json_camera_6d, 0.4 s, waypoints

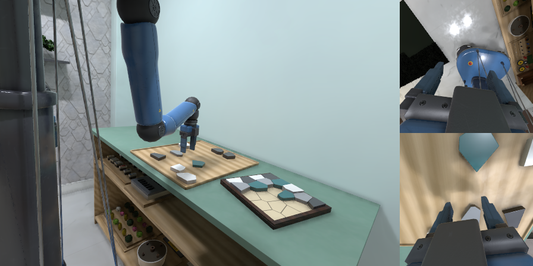R -61 80 1037, -10 97 22, -58 12 -81, 62. L -675 45 880, -11 97 23, 99 9 8, 94. Base. Camera 1133, 11 -97 -23
{"right": {"position": [-0.061, 0.080, 1.037], "rotation": [0.809, 0.211, -0.549, -0.578, 0.121, -0.807], "gripper": 0.062}, "left": {"position": [-0.675, 0.045, 0.880], "rotation": [-0.060, -0.234, 0.971, 0.992, 0.091, 0.083], "gripper": 0.094}, "base": [0.000, 0.000, 0.000]}

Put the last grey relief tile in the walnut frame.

{"right": {"position": [-0.116, 0.082, 1.078], "rotation": [0.687, 0.235, -0.688, -0.719, 0.085, -0.689], "gripper": 0.062}, "left": {"position": [-0.675, 0.045, 0.880], "rotation": [-0.060, -0.234, 0.970, 0.992, 0.090, 0.083], "gripper": 0.094}, "base": [0.000, 0.000, 0.000]}
